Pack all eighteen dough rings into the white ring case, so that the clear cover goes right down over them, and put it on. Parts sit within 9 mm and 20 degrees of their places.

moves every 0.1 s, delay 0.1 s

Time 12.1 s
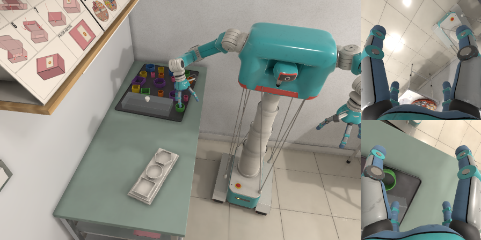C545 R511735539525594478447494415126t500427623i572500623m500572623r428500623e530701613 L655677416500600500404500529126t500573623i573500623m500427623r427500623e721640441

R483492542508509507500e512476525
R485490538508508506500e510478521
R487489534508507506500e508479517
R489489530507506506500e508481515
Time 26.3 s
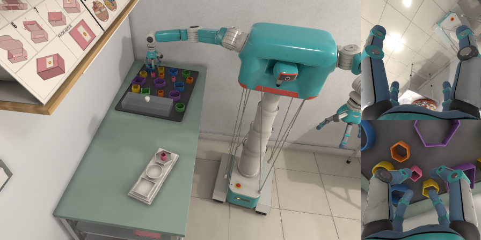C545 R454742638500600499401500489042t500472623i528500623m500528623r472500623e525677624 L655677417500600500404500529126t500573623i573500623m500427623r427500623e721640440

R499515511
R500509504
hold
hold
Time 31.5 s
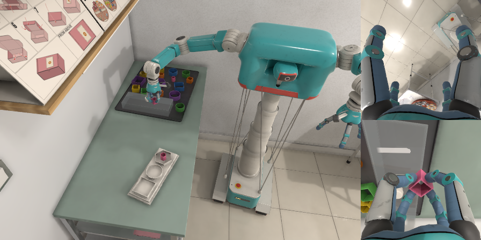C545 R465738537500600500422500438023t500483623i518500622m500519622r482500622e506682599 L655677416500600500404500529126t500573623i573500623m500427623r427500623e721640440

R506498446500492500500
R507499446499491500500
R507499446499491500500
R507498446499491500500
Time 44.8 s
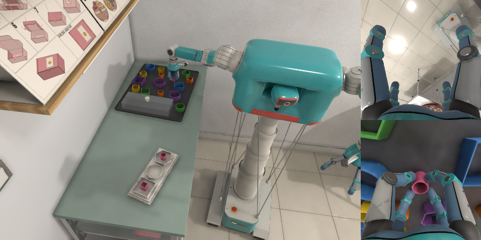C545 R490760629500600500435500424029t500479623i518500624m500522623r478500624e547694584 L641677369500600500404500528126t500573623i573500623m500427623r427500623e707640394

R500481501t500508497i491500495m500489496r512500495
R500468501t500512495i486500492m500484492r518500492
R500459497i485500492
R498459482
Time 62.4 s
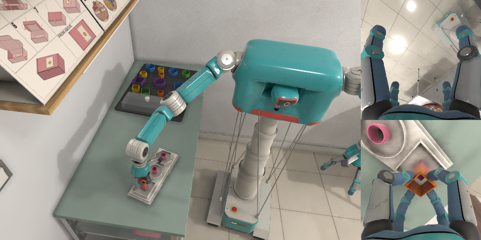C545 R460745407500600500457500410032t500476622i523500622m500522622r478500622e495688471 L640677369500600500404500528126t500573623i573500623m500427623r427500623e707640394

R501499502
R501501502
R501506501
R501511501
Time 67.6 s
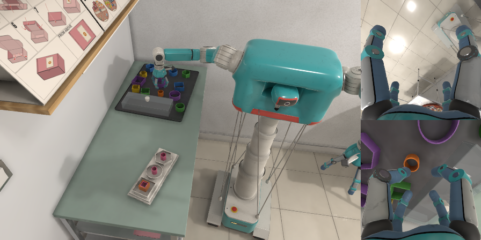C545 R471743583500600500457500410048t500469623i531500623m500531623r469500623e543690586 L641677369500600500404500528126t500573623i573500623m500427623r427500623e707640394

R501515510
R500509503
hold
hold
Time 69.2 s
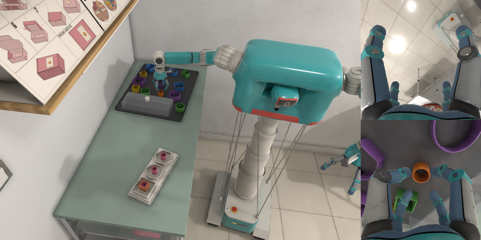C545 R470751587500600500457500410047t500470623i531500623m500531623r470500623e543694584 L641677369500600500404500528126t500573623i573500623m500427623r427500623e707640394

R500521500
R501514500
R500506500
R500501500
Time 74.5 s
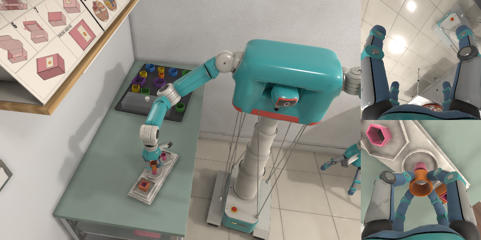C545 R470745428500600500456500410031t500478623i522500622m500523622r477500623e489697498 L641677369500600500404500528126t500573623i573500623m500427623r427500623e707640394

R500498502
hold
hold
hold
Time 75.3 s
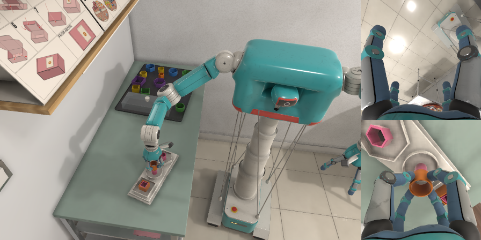C545 R471746429500600501457500410031t500478623i522500622m500523622r477500623e489697499 L641677369500600500404500528126t500573623i573500623m500427623r427500623e707640394

R500514500
R500515500
R501513501
R501510501
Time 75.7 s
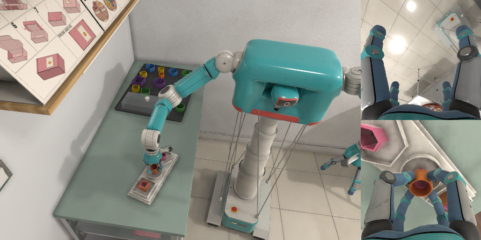C545 R471753429500600501457501410031t500478622i522500623m500523622r477500623e490700498 L641677369500600500404500528126t500573623i573500623m500427623r427500623e707640394

R500506501
hold
hold
hold
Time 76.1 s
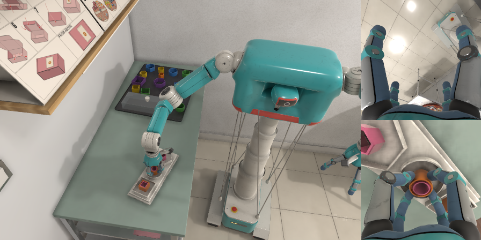C545 R471756429500600501457501410031t500478622i522500623m500523622r477500623e491701498 L641677369500600500404500528126t500573623i573500623m500427623r427500623e707640394

Rt500505498i492500498m500492498r509500497
Rt500501500i499500500m500499500r501500500
R500498500t500498500i501500500m500501500r499500500
R500497500t500497500i502500500m500503500r497500500
R500491501t500496500i504500500m500504500r496500500
R500482501t500495500i506500500m500506500r494500500
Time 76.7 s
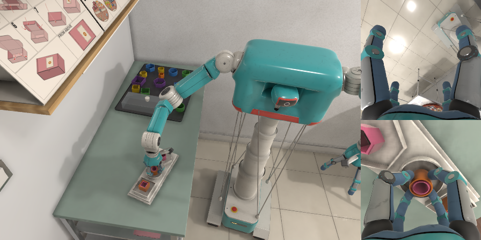C545 R471756429500600501457501410036t500476623i524500623m500525623r475500623e491701498 L641677369500600500404500528126t500573623i573500623m500427623r427500623e707640394

R501469501t500495500m500504500
R500459503i504500500m500503500
R497459514
R494464528e486481528
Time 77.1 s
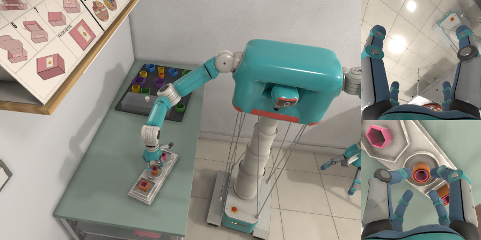C545 R471744429499600501457500410046t500470623i530500623m500530623r470500623e488697499 L641677369500600500404500528126t500573623i573500623m500427623r427500623e707640394

R493477542e486479542
R491489550e491482550
R491496553e497487551
R490498552
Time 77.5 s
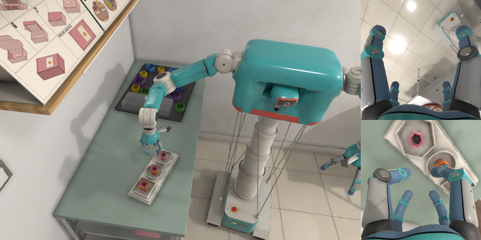C545 R468734446499600501457500410047t500470623i531500623m500530623r470500623e483688516 L640677369500600500404500528126t500573623i573500623m500427623r427500623e707640394

R490499552500501500500
R490499553
R491499553
R491499553
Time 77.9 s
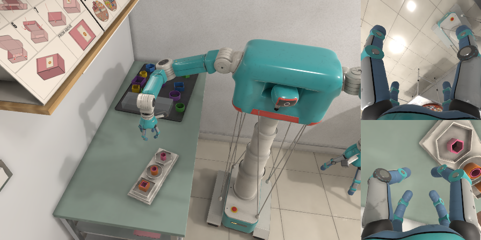C545 R464733468499600500456500410047t500470623i531500623m500530623r470500623e485683538 L640677369501600500404500528126t500573623i573500623m500427623r427500623e707640393

R491499553500500499500
R490500553
R490500553
R491499552
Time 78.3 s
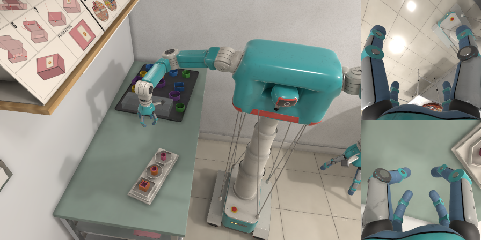C545 R459733491500600500457500410047t500470623i531500623m500530623r470500623e493679556 L641677369501600500404500528126t500573623i573500623m500427623r427500623e707640393

R492499548e522502526
R492499542e520505520
R494500531e515503514
R497500520
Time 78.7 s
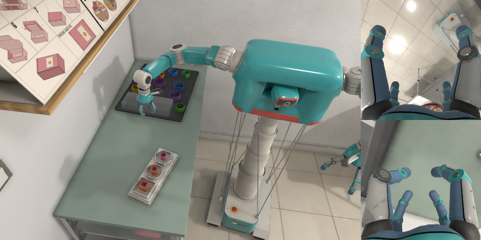C545 R456733512500600500457500410047t500470623i531500623m500530623r470500623e502679568 L641677369500600500404500528126t500573623i573500623m500427623r427500623e707640393

R499499510
hold
R500499500
hold
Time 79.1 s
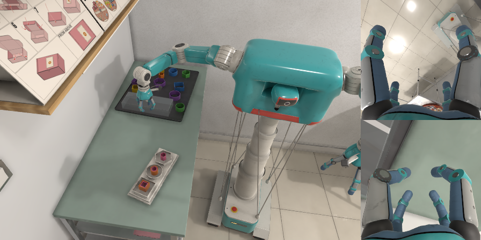C545 R455733518500600500457500410047t500470623i531500623m500530623r470500623e504679571 L641677369500600500404500528126t500573623i573500623m500427623r427500623e707640394

hold
hold
R500499500
R500499499
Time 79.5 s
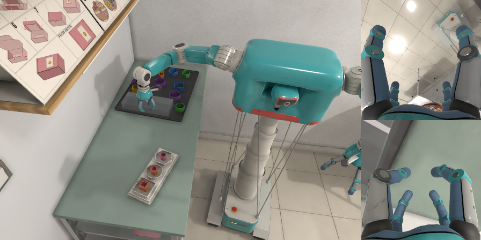C545 R455733518500600500457501410047t500470623i531500623m500530623r470500623e504679570 L641677369500600500404500528126t500573623i573500623m500427623r427500623e707640394

hold
hold
hold
B499500504
B495500517
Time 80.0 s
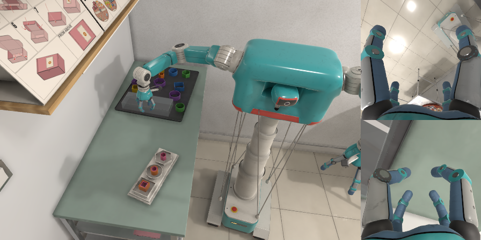C545 R455734517500600500457501410047t500470623i531500623m500530623r470500623e504679570 L641677369500600500404500528126t500573623i573500623m500427623r427500623e707640394

B489500535
R501499501 L502498503 B485500550
L502498503 B483502559
R500499499 L501499500 B481503564
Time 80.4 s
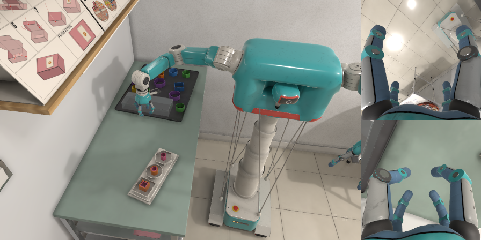C545 R454734507500600500464500407047t500470623i531500623m500530623r470500623e499679564 L652677376501600500402500520126t500573623i573500623m500427623r427500623e715640405

B482503566
B486504561
B490506548
B494506530
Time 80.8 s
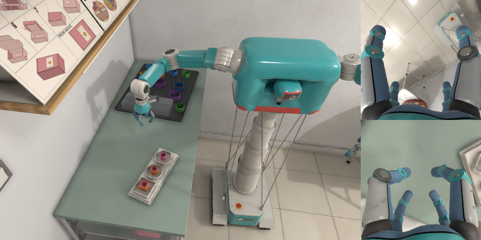C545 R455734489500600500478500402047t500470623i531500623m500530623r470500623e491679552 L670676389500600500400500505126t500573623i573500623m500427623r427500623e729640427

R500499500 B493506516
L499499500 B483507508
R499499505499500500500 L498497504 B471507508
B460504519
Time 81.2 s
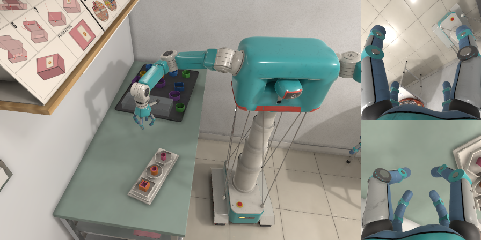C545 R456734489500600501481501402047t500470623i531500623m500530623r470500623e490679554 L673678392500600501400500503126t500573623i573500623m500427623r427500623e731640434

B452503523
R501499499 L501499501 B445502523
B440501523
B438501521
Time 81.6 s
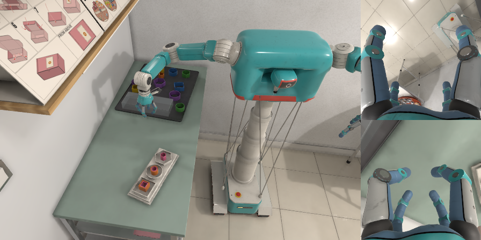C545 R457734510500600500481500402047t500470623i531500623m500530623r470500623e491679575 L674677414500600501400500503126t500573623i573500623m500427623r427500623e732640455

B439500519
L500499500 B443500519
R500499499 L499500497 B450499517
L499500497 B460499516
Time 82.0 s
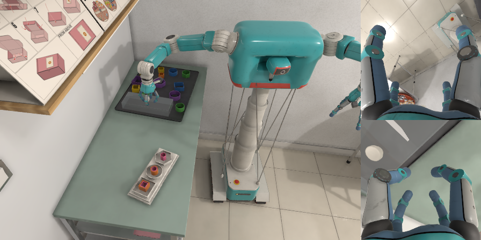C545 R458734535500600500482500402047t500470623i531500623m500530623r470500623e491679599 L677676443500600500400500502126t500573623i573500623m500427623r427500623e734640483

B470499514
B482499512
B497499507
B512498493
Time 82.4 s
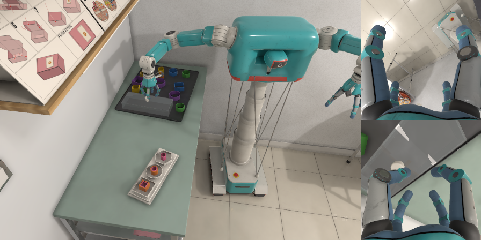C545 R459734546500600500484500401047t500470623i531500623m500530623r470500623e491679610 L679676457500600500400500500126t500573623i573500623m500427623r427500623e736640498

B527497474
R499500498 L498501496 B540496455
B550495443
R499499501 L499499499 B556494437
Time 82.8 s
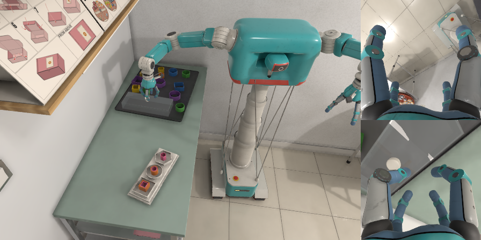C545 R457734544500600500479500402047t500470623i531500623m500530623r470500623e493679607 L672677443500600500400500505126t500573623i573500623m500427623r427500623e731640482

B559493438
B557493445
B549494458
L502498503 B538493476
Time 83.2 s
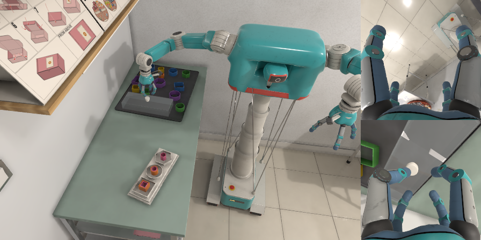C545 R453734554500600500459500409047t500470623i531500623m500530623r470500623e502679608 L643677411501600500403500525126t500573623i573500623m500427623r427500623e709640437

R501498502 B524491497
R501499501 L502497504 B510490512
hold
hold
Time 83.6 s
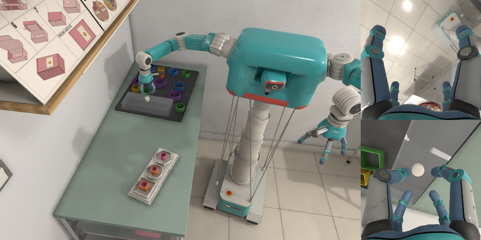C545 R452734553500600500453500412047t500470623i531500623m500530623r470500623e504679605 L632677398501600501405501532126t500573623i573500623m500427623r427500623e700640421

R500499501
hold
hold
L501499501
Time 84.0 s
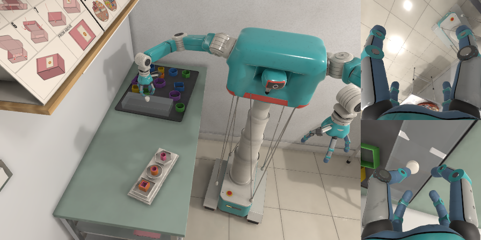C545 R452734552500600500454500411047t500470623i531500623m500530623r470500623e503679604 L634677400500600500405500531126t500573623i573500623m500427623r427500623e701640422

hold
hold
hold
R502500508500501500500t500499500m500501500r499500500 B500500500
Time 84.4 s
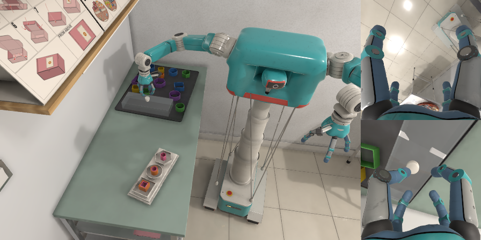C545 R452734552500600500454500411047t500470623i531500623m500530623r470500623e503679604 L634677400500600500405500531126t500573623i573500623m500427623r427500623e701640422

R504501517500503500500
R506501529500505500500
R507502538500506500500
R508503544500507500500e529506518
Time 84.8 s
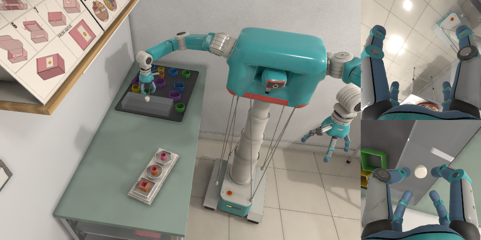C545 R454734559500600500451500413049t500469623i531500623m500531623r469500623e507679608 L634677400500600500405500531126t500573623i573500623m500427623r427500623e701640423

R510504548500508500500e533512516
R511504551500508500500e534515513
R510504551500508500500e532514510
R510504550500508500500e528508509
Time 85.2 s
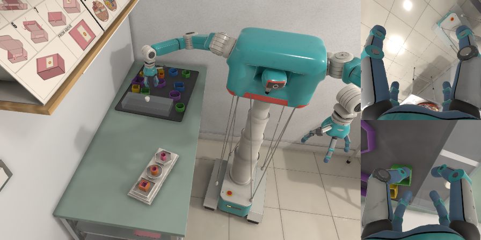C545 R458736580500600500441500419049t500469623i531500623m500531623r469500623e521683615 L634677400500600500405500531126t500573623i573500623m500427623r427500623e701640422

R510503550501508500500e526509506
R510503550501508500500e523507505
R510503550500508500500e520502505
R510502550500508500500e517506502
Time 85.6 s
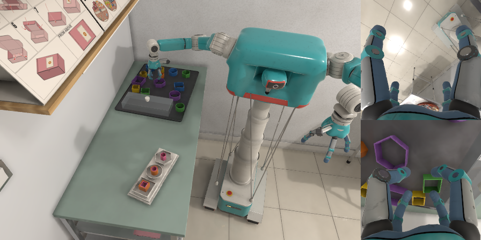C545 R462738602500600500432500427049t500469623i531500623m500531623r469500623e533687618 L634677400500600500405500531126t500573623i573500623m500427623r427500623e701640422

R510502550501508500500e514505501
R510504549501508500500
R509505549501508500500e506500501
R509511542500507500500e502508496
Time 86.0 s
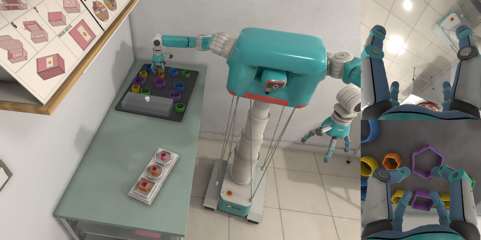C545 R466740624500600500423500436049t500469623i531500623m500531623r469500623e539688619 L634677400500600500405500531126t500573623i573500623m500427623r427500623e701640422

R507516533500505500500e500509495
R504517520501503500500e499506497
R501514508
R500507502
